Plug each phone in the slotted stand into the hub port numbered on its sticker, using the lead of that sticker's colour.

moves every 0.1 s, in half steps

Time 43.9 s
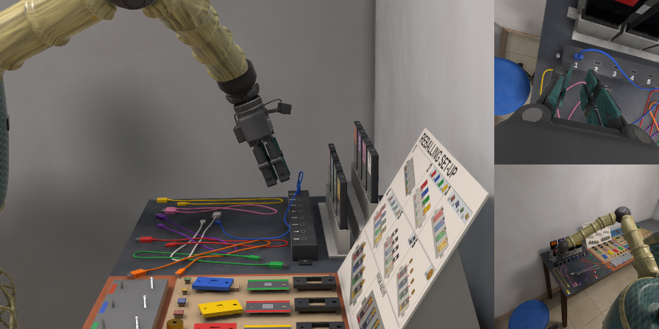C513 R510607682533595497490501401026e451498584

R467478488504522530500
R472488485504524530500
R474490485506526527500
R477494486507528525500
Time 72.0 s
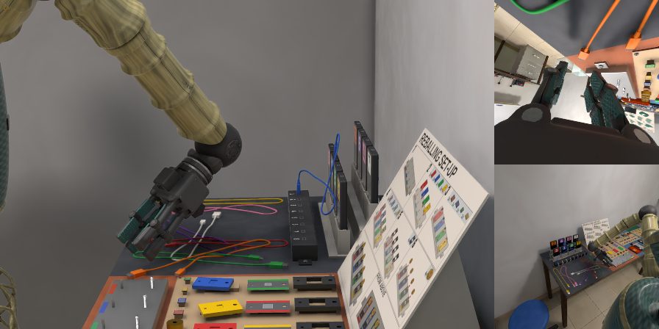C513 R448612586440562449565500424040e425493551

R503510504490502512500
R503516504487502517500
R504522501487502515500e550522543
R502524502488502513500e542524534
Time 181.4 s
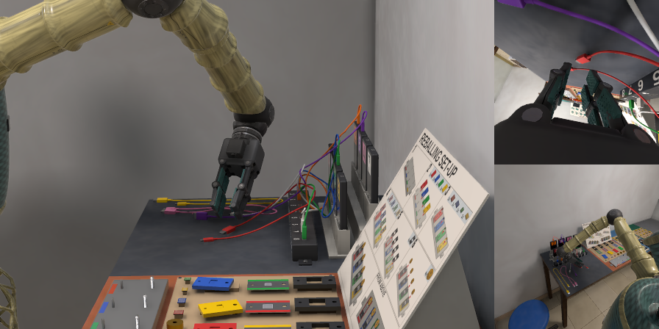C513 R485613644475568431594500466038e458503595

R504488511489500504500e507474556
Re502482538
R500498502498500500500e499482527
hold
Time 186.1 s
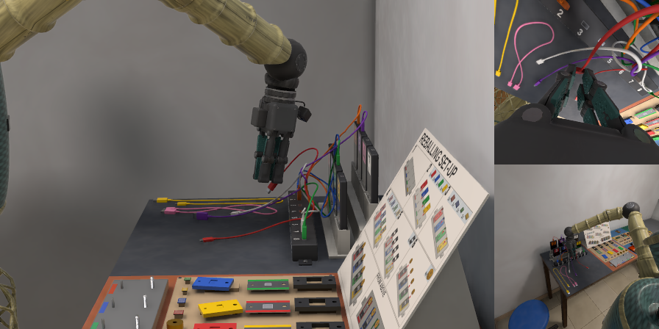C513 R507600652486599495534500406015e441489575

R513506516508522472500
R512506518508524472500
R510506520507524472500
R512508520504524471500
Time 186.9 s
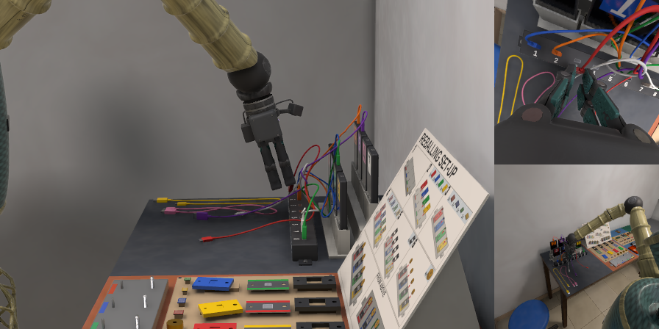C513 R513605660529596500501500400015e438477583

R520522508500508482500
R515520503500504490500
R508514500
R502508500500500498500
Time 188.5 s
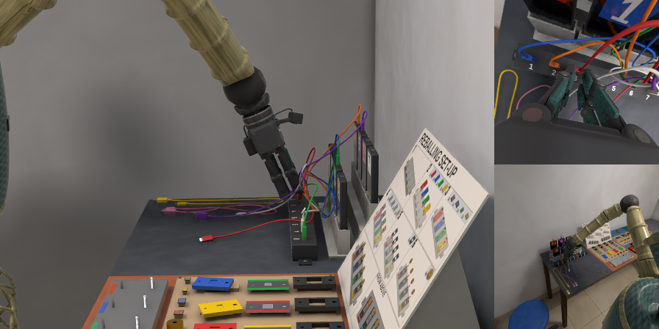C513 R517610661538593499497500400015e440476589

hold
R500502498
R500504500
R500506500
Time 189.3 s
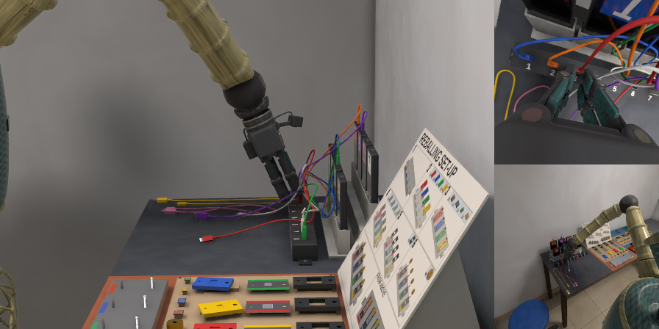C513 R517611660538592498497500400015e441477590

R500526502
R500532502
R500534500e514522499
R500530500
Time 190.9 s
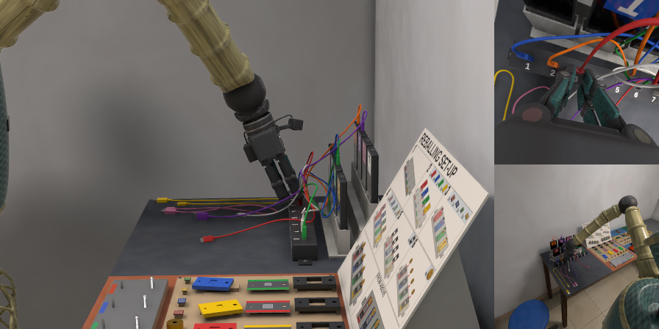C513 R517613661538592499497500400015e442477591

hold
hold
hold
hold
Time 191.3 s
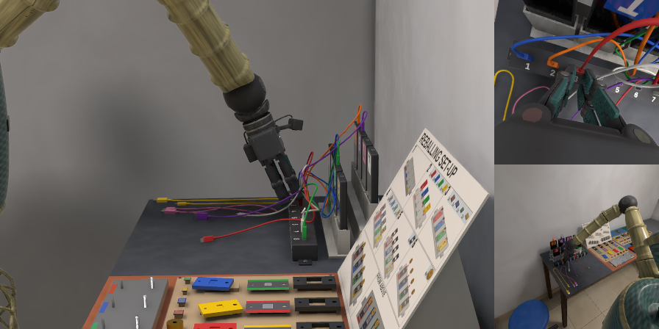C513 R517613661538592499497500400015e442477591

hold
hold
hold
hold
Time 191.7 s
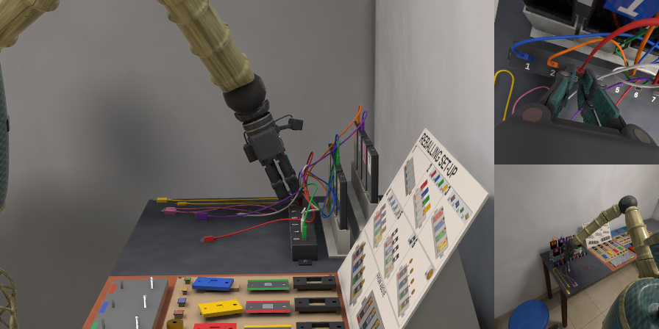C513 R517613661538592499497500400015e442477591

R502502500500500500511
hold
R500502500
hold
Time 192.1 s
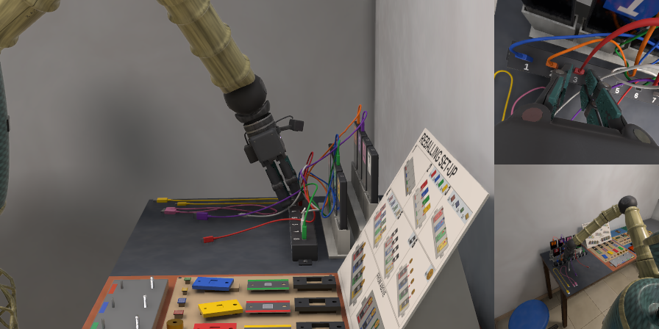C513 R517614661538592499497500400026e442478591

hold
hold
hold
R492486502501500504500
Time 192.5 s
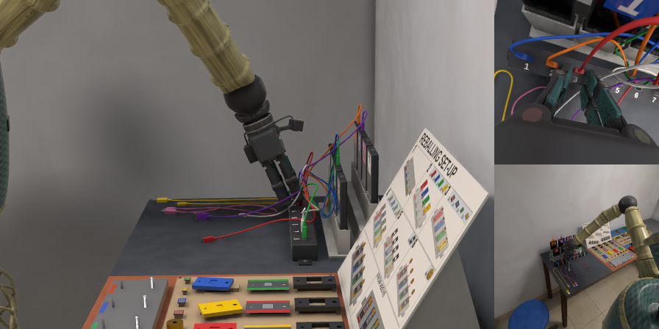C513 R517614661538592499497500400026e442478591

R484472501500500508500
R472458504499504516500e483490477
R461456508501508526500e486498472
R458466513503512532500e496506478
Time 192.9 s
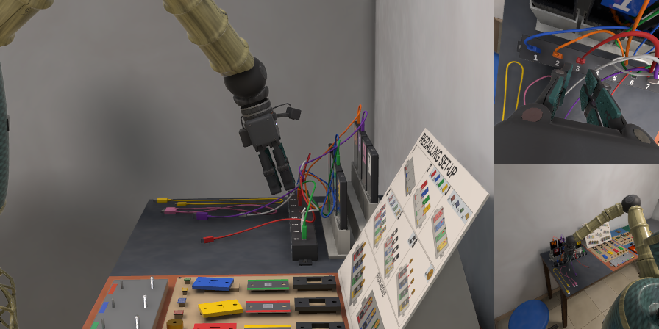C513 R511606661527596498494500400026e439476586

R460482514503518534500e505516487
R464494515503520532500e513522493
R467502517504522532500
R469506517506524531500
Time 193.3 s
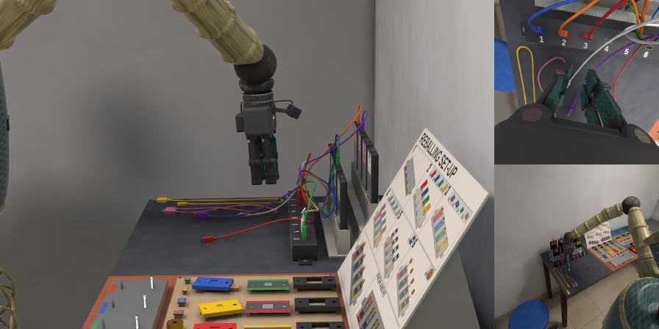C513 R503603665503600499479500402026e441479584

R469510517508524529516
R469510517508524529500
R470510514510524529500
R472512514512524526500
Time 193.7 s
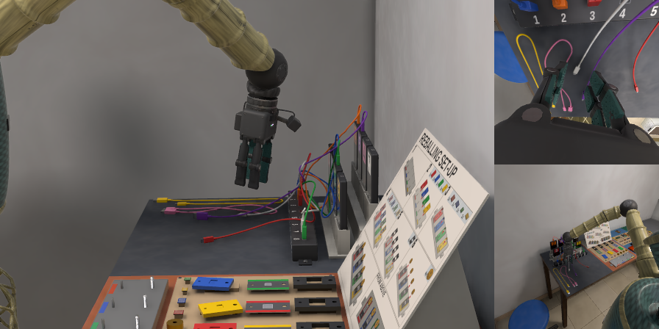C513 R497606668483598507462500408042e444485583

R472514514512524526500e511542475
R472516514513524526500
R472516512515524525500
R474518512515522521500
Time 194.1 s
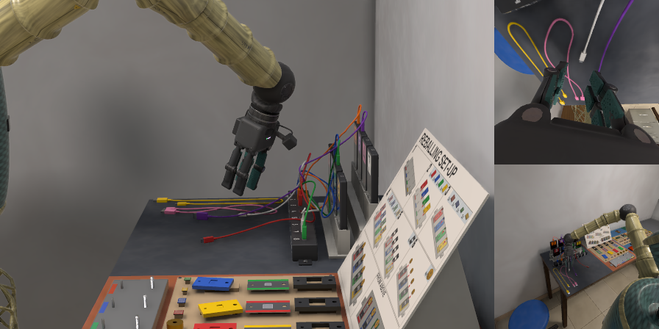C513 R491609671467592521446500416042e446494577

R477520509512518518500
R483518506509514514500
R491512504508510509500
R495508503
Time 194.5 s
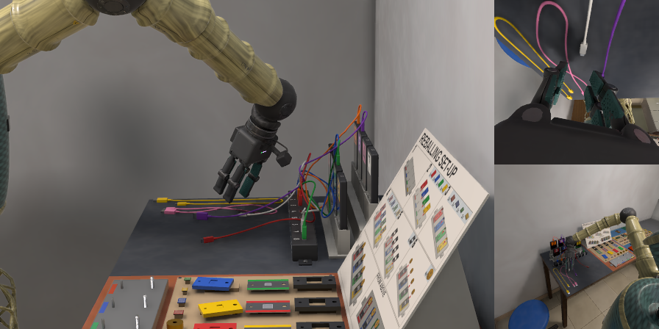C513 R487613672460586532437499423042e446500573

R496504503502502502500
hold
hold
hold
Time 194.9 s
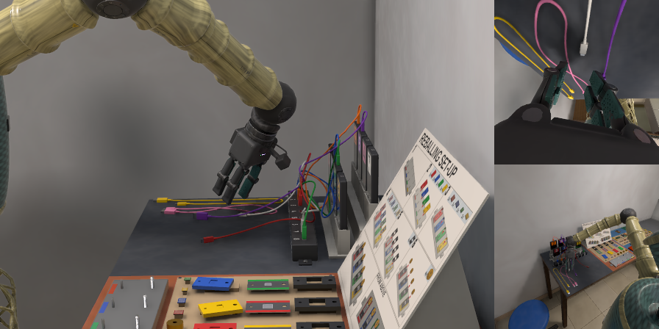C513 R487613673460585533436500423042e446501572

R505502497503498504480
R511506494506496507500
R520516488508492511500
R524524487511492512500e520552498
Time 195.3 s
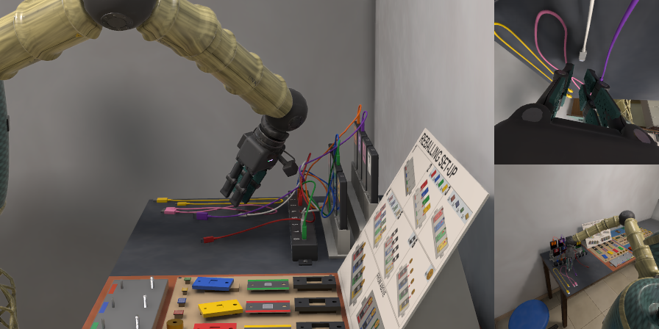C513 R490616671454581535439500421022e448506572

R516530490508494511500e518546500
R507526496e513526505
R502514500e507512503
R498504502
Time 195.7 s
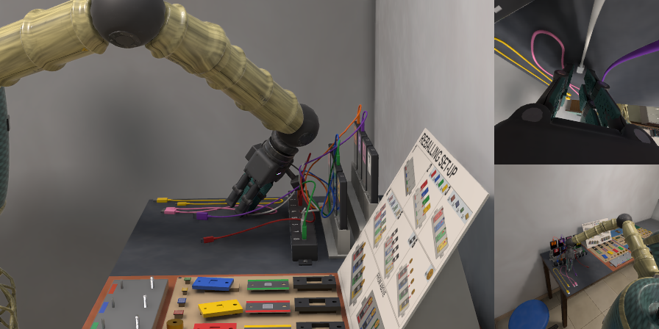C513 R492620670450579537441500419022e451512572

R498502500
hold
hold
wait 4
R500502502
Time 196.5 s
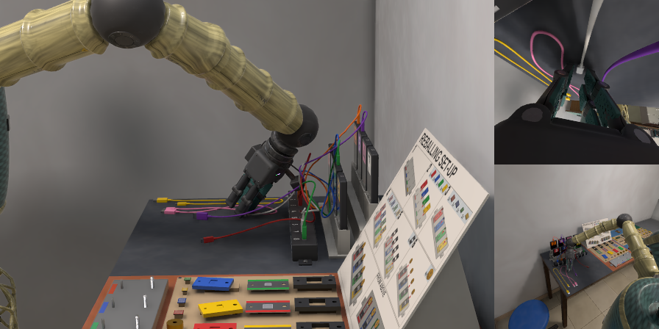C513 R492621670450579537441500420022e451513572

hold
hold
R498500500
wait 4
R500500500500500500478
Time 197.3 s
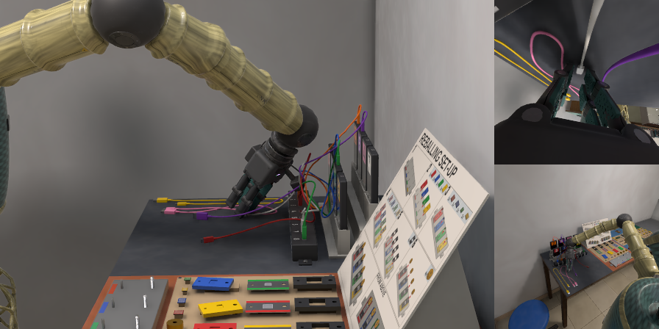C513 R492621670450579537441500420022e451513572

hold
R498500502
R498500502
hold
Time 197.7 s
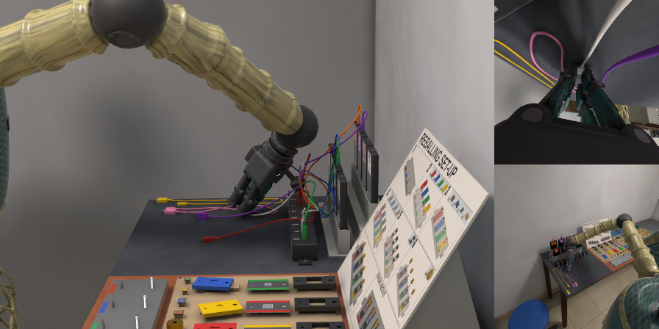C513 R492621670450579537441500420010e451513572

hold
R502486500497498496500
R504470497494498493500
R512448487489496486500
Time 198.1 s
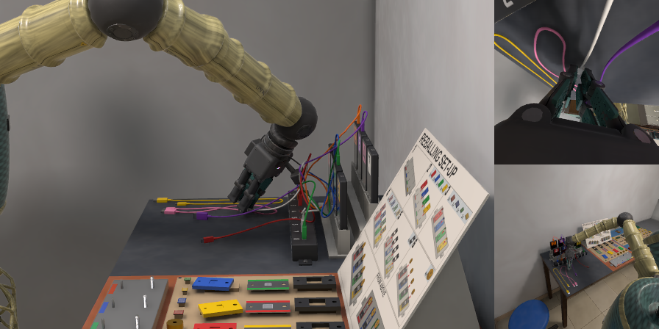C513 R492617669453581534441500419010e450510572

R524434477485492479500e476440503
R534428468483488475500e472436504
R541432461482486473500e473438506
R544434458482486471500e471438506
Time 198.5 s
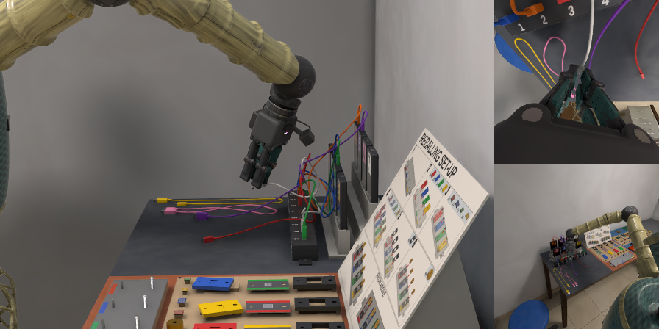C513 R500602661467592520449501414010e444496572

R544436458482486471500e470442504
R544438456481486469500e467446501
R544438456483486469500
R544440456485486468500
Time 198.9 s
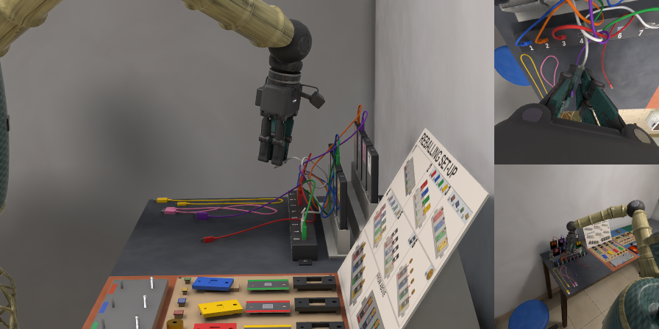C513 R510589651488599506458500409010e437485572

R544440456485484468500
R542442455485486468500e463464487
R542444455487486468500e461470481
R542450455487486468500e463474481
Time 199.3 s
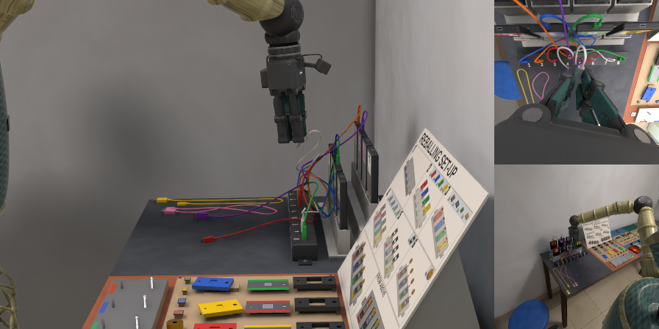C513 R519576641511599497468500405010e429477569

R542452455489486466500e463478477
R539456453491486465500e462484473
R539462451491486465500e461490469
R539472451491486465500e465498466
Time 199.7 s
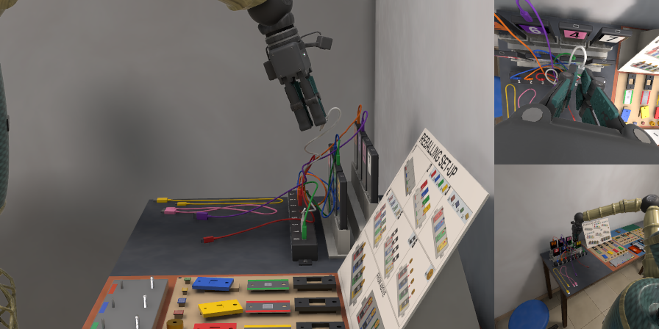C513 R528568631536593492478500402010e421474563

R539480449493486467500
R538490447495486466500
R538498447495486464500e472520455
R541510449495486464500e480532451
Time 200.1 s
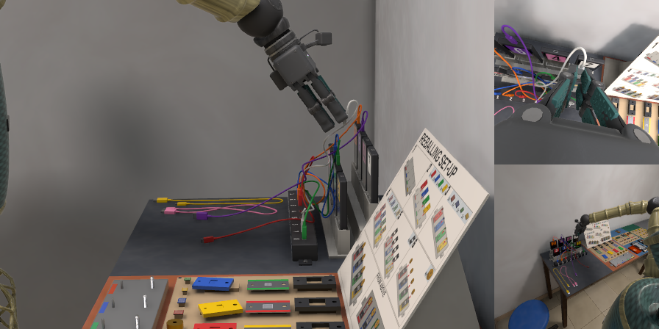C513 R536566619559581494489500401010e414477554

R541518453497486466500e486542452
R541528461497488468500e495548458
R537534472498492472500
R527532484500496480500
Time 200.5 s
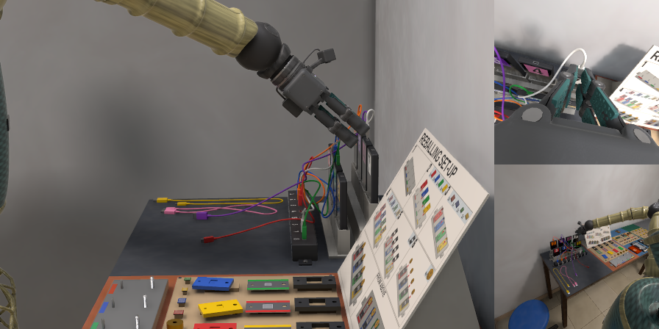C513 R545572612575567497497500400010e413486546

R517526494
R508514498499500496500
R502506502500500498500
hold
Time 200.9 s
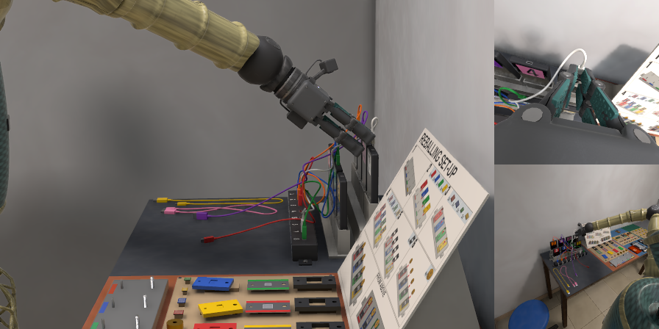C513 R546575611577564498497500400010e415490544

hold
hold
hold
hold
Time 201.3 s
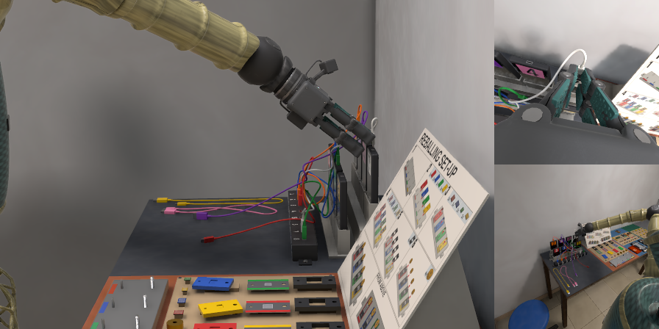C513 R546575611577564498497500400010e415490544

hold
hold
R498498502
hold
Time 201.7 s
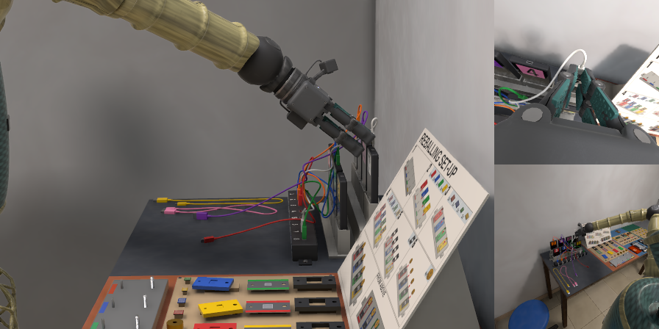C513 R546575611577564498497500400010e415490544

hold
R500498502
hold
hold
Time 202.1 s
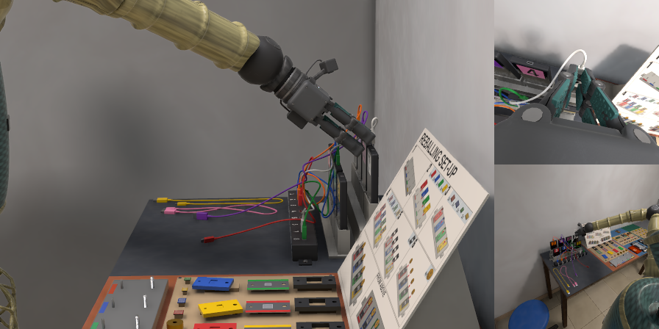C513 R547575611577564498497500400010e415490545

hold
hold
hold
hold
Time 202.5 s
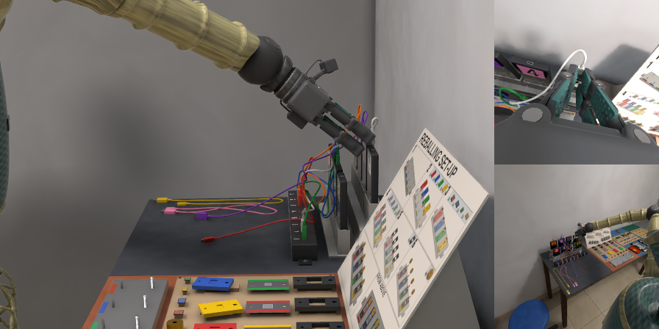C513 R547575611577564498497500400010e415490545

hold
hold
R500496502500500512500
R502494502501500524500
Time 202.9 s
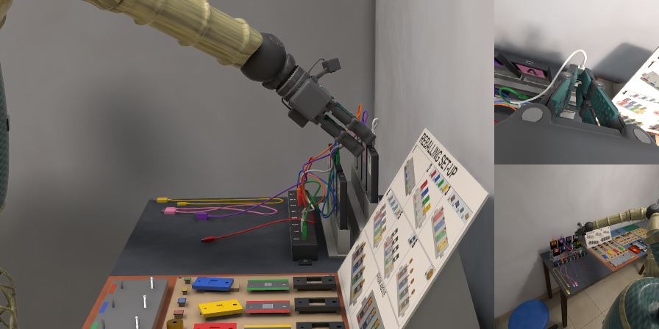C513 R547575611573568498497500400010e415488546

R501492504500500520500
hold
hold
hold
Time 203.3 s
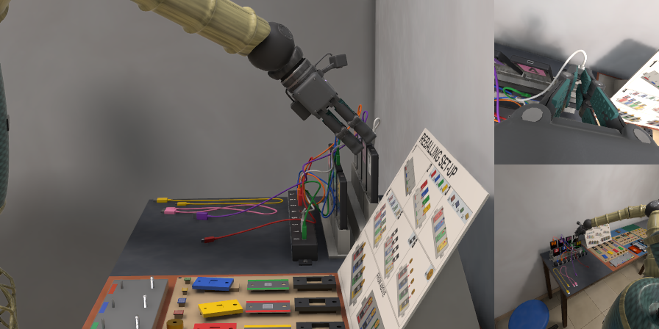C513 R547574611568573498497500400010e416483550

R500500502
hold
hold
hold
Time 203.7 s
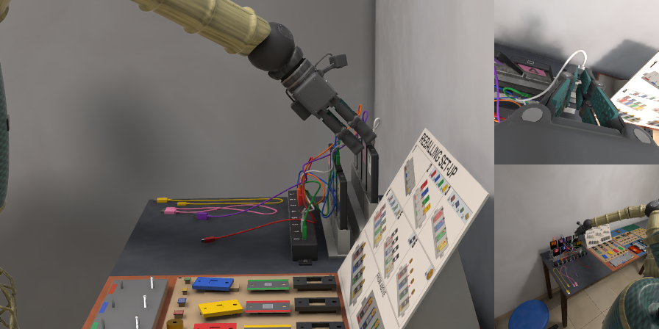C513 R547574611568573498497500400010e416483550

R501500504
hold
R501502504
R500506502
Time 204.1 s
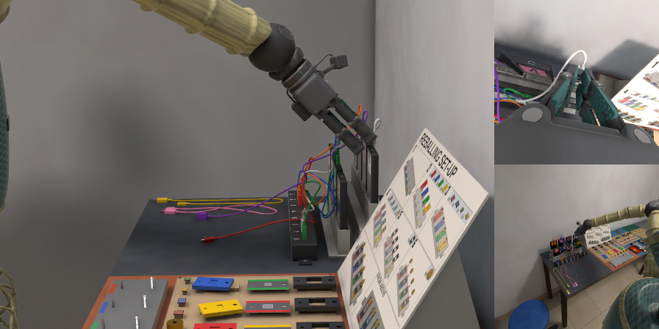C513 R547575612568573498497500400010e417483551

R500510500
R498514500
R498514502
R498522502
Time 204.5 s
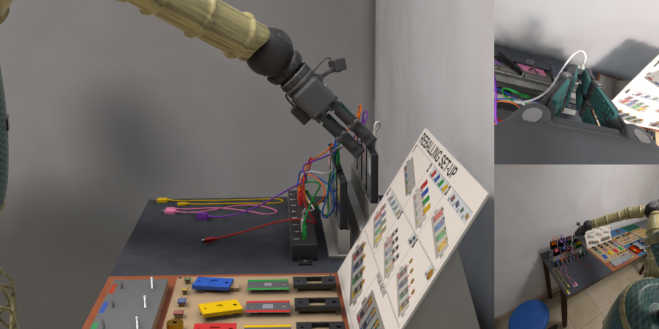C513 R547576612570571498497500400010e417484550

R500530500
R500536500
R500536500
hold
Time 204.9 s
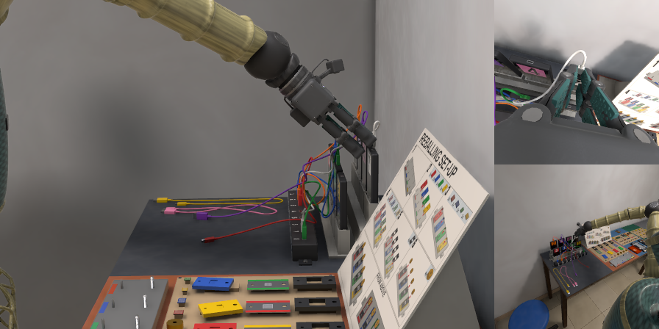C513 R547576612572569498497500400010e417485550

R500524500
R500514500
R500512500
hold
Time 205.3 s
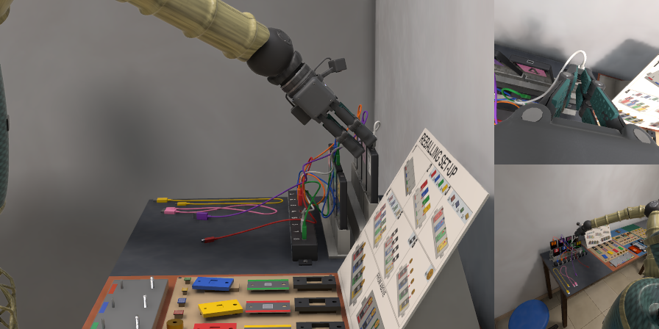C513 R547576612570572498497500400010e417484551

hold
R500502502
R500494502
R500492502
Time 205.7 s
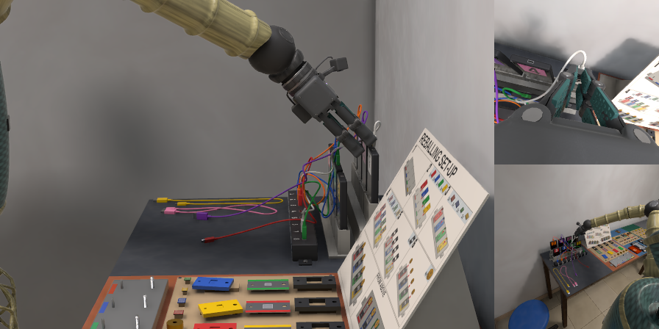C513 R547575612568573498497500400010e417483551

R500492500
hold
hold
hold
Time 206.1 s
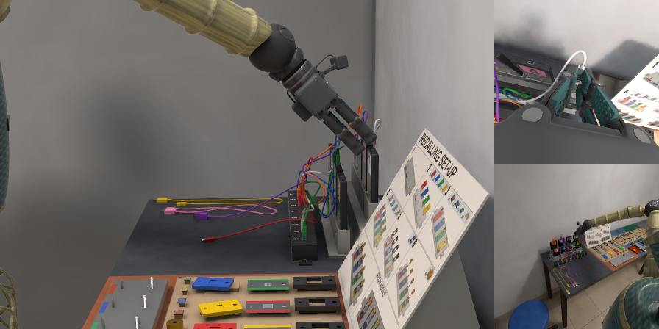C513 R547575612568573498497500400010e417483551

R498498498
R496498499
R496500499
R498502500
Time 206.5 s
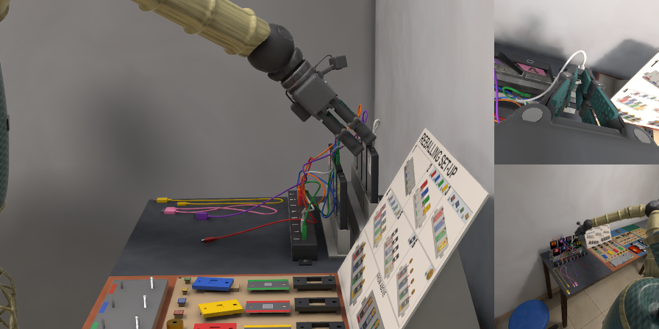C513 R547575611568573498497500400010e416483551

R500506500
R500512502
R500516502
R498518500
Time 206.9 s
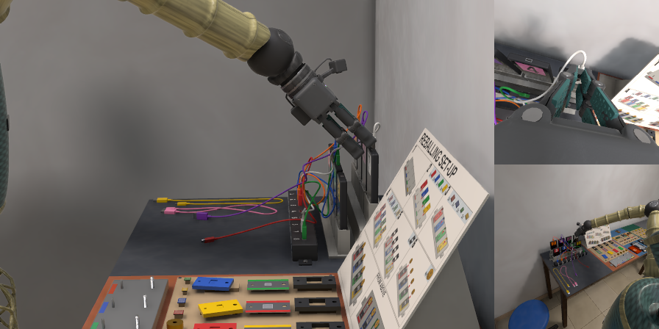C513 R547577611569572498497500400010e417484551

R498524500
R500528500e510514498
R500524500
R500522500
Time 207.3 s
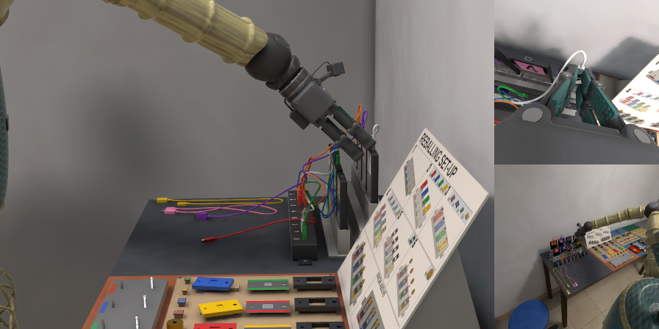C513 R547578611571571498497500400010e417486549

R500510500
R500500500
R502498500
R500498500
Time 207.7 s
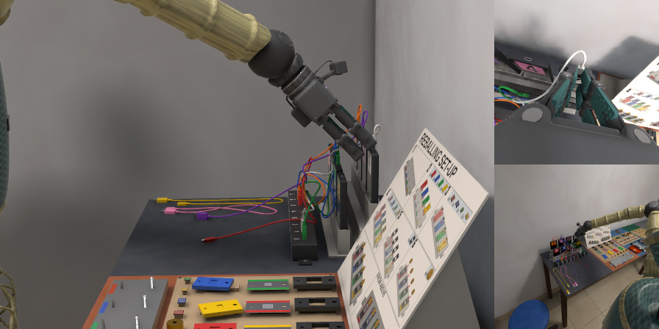C513 R547577611569573498497500400010e417484550

hold
hold
R500498502500500500511
hold
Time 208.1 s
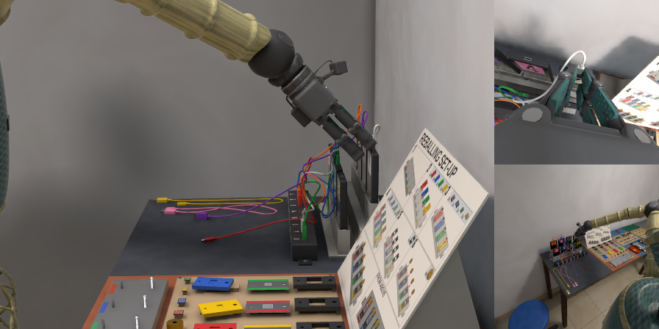C513 R547577611568573498497500400020e417484550

hold
R498500500
hold
hold
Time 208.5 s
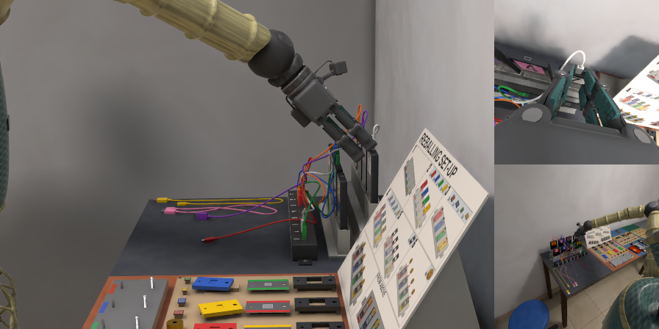C513 R547577611568573498497500400021e417484550

hold
R488488502500500502500
R474478503499500506500
R454470503499498516500e473478495
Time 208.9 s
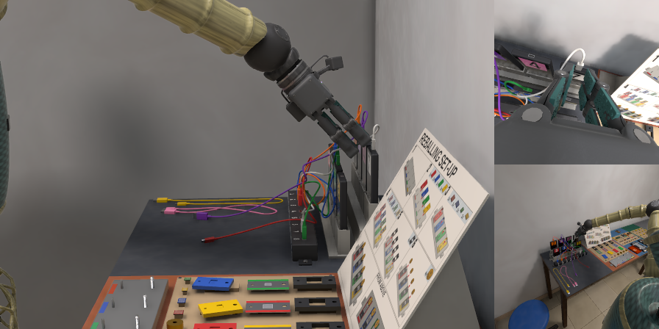C513 R543574611566575498497500400021e415483550

R440468506500494529500e468480492
R436476507499492535500e475490489
R438488509499490537500
R441498510500488539500
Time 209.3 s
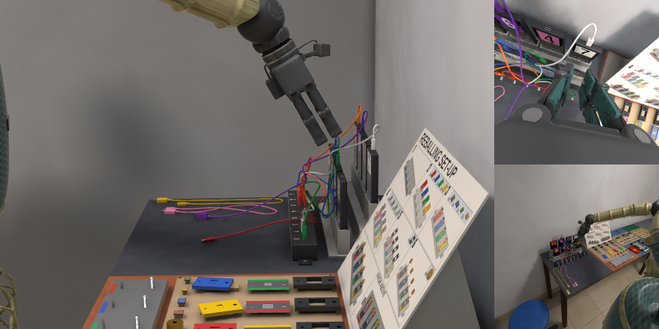C513 R530570613545589502504500400021e409480548

R443502512498486539500
R445508511495486538500e511508504
R447512511495486538500e518510507
R449516510495486538500
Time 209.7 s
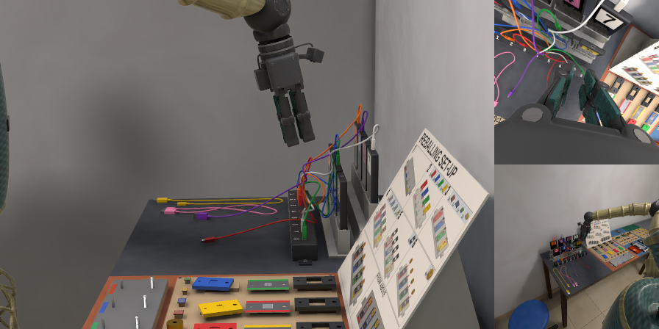C513 R518572615519598502514500401021e411481548

R449520510495486538500
R449524512493486536500
R451528512491486537500
R454534514491486537500e539504533
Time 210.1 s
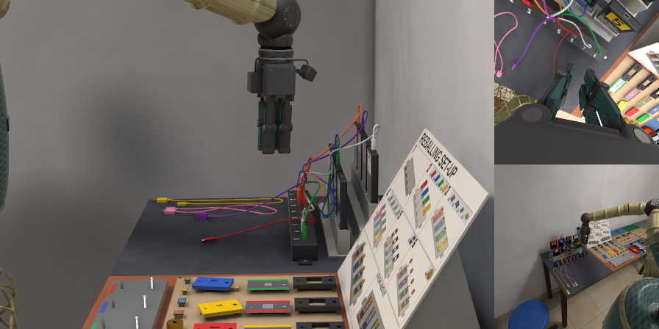C513 R507577617493600498524500403021e416481553

R452538514489484537500e544508534
R452542514489484535500
R454546514489486535521
R454550516486486533500
